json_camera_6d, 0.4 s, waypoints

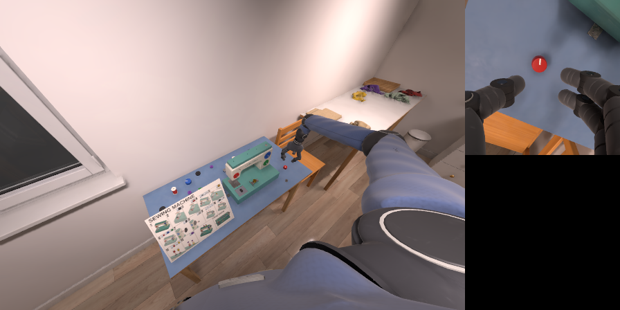R 443 30 1220, -7 66 75, -89 -37 25, 43, tips 0 -34 177, 15 32 178, -15 32 178. Base. Head -20 45. Camera 1745, 0 -70 -71
{"arm": {"position": [0.443, 0.030, 1.220], "rotation": [-0.443, 0.653, -0.614, -0.894, -0.372, 0.249], "gripper": 0.043, "thumb": [0.000, -0.034, 0.177], "index": [0.015, 0.032, 0.178], "middle": [-0.015, 0.032, 0.178]}, "base": [0.000, 0.000, 0.000], "head": [-0.349, 0.784]}

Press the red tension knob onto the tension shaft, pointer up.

{"arm": {"position": [0.445, 0.049, 1.239], "rotation": [-0.407, 0.645, -0.647, -0.914, -0.284, 0.291], "gripper": 0.044, "thumb": [0.000, -0.034, 0.177], "index": [0.015, 0.032, 0.178], "middle": [-0.015, 0.033, 0.179]}, "base": [0.000, 0.000, 0.000], "head": [-0.339, 0.781]}
